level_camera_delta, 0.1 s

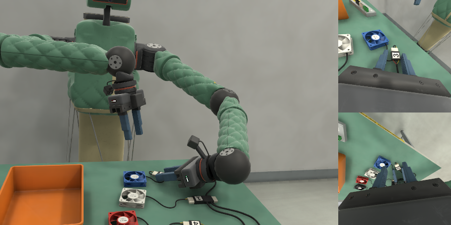R -70 333 840, 26 96 -14, 51 -1 86, 42. L 29 426 782, -77 43 46, 51 -1 86, 36. Camera 442, 3 30 95, 99 -10 0

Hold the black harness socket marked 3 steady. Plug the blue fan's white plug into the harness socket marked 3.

R500500500 L503481497500500500501
